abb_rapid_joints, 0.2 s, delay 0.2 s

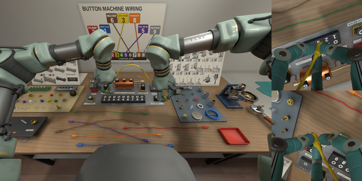R joints 121 23 -112 111 -105 108 143, 435 -145 199, 2 -29 -96, 15 95 -28, 8, tips 0 -13 144, 10 6 145, -10 6 145. L joints 102 31 -87 106 -130 128 131, 481 152 203, 8 13 -99, -21 97 11, 8, tips 0 14 145, 9 -5 145, -10 -5 145. Torso joints 306. Base. Head 0 42. Camera 110 1 547, 73 0 -68, 0 -100 0
T_ROB_R: MoveAbsJ [120.7,23.2,-112.2,110.7,-105.0,108.2,142.7], vmax, fine, tool0;
T_ROB_R: g_MoveTo 8.3;
T_ROB_R: Set_thumb [0.0,-12.7,144.4];
T_ROB_R: Set_index [10.2,6.1,145.0];
T_ROB_R: Set_middle [-10.0,6.3,145.0];
T_ROB_L: MoveAbsJ [102.4,31.2,-86.8,106.1,-129.9,128.4,130.9], vmax, fine, tool0;
T_ROB_L: g_MoveTo 8.3;
T_ROB_L: Set_thumb [0.0,14.2,144.9];
T_ROB_L: Set_index [9.3,-5.2,144.9];
T_ROB_L: Set_middle [-10.2,-5.4,144.7];
Set_torso [306.3];
Set_base [0.0,0.0,0.0];
Set_head [0.1,42.5];

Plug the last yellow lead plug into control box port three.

T_ROB_R: MoveAbsJ [116.7,18.0,-112.7,98.7,-103.6,109.4,145.1], vmax, fine, tool0;
T_ROB_R: g_MoveTo 0.0;
T_ROB_R: Set_thumb [0.0,-4.4,139.9];
T_ROB_R: Set_index [-3.8,0.7,137.7];
T_ROB_R: Set_middle [2.8,0.5,137.9];
T_ROB_L: MoveAbsJ [94.8,29.8,-78.7,89.4,-131.9,118.1,136.6], vmax, fine, tool0;
T_ROB_L: g_MoveTo 0.0;
T_ROB_L: Set_thumb [0.0,4.5,140.0];
T_ROB_L: Set_index [-3.4,1.7,137.2];
T_ROB_L: Set_middle [2.3,1.1,137.5];
